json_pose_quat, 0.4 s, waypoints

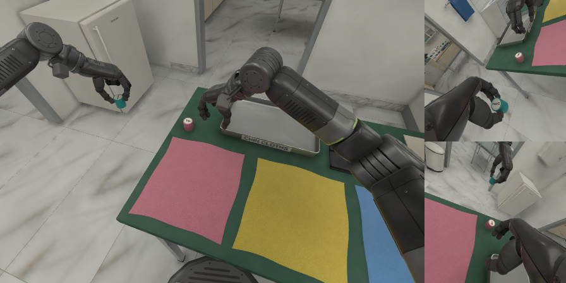R 505 43 100, 0 0 -100, 55 84 0, 52, tips 15 13 124, 24 80 125, 6 81 125, -10 40 66, -22 39 60. L 568 365 108, 0 0 -100, -60 80 0, 25, tips 14 -26 124, 24 -66 126, 7 -65 125, -10 -42 56, -22 -42 51. Base. Head 6 49. Camera 94 10 516, 62 6 -78, 10 -100 0
{"right": {"position": [0.505, 0.043, 0.100], "rotation": [0.002, -0.285, -0.958, 0.001], "gripper": 0.052, "thumb": [0.015, 0.013, 0.124], "index": [0.024, 0.080, 0.125], "middle": [0.006, 0.081, 0.125], "ring": [-0.010, 0.040, 0.066], "little": [-0.022, 0.039, 0.060]}, "left": {"position": [0.568, 0.365, 0.108], "rotation": [0.001, -0.317, 0.948, 0.002], "gripper": 0.025, "thumb": [0.014, -0.026, 0.124], "index": [0.024, -0.066, 0.126], "middle": [0.007, -0.065, 0.125], "ring": [-0.010, -0.042, 0.056], "little": [-0.022, -0.042, 0.051]}, "base": [0.000, 0.000, 0.000], "head": [0.098, 0.850]}

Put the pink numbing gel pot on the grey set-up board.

{"right": {"position": [0.545, 0.127, 0.088], "rotation": [0.000, -0.286, -0.958, -0.001], "middle": [0.006, 0.080, 0.125], "little": [-0.021, 0.039, 0.060]}, "left": {"rotation": [0.001, -0.318, 0.948, 0.002], "gripper": 0.010, "thumb": [0.016, -0.041, 0.120], "index": [0.022, -0.058, 0.124], "middle": [0.006, -0.059, 0.123], "ring": [-0.010, -0.042, 0.057], "little": [-0.021, -0.042, 0.051]}, "head": [0.101, 0.849]}
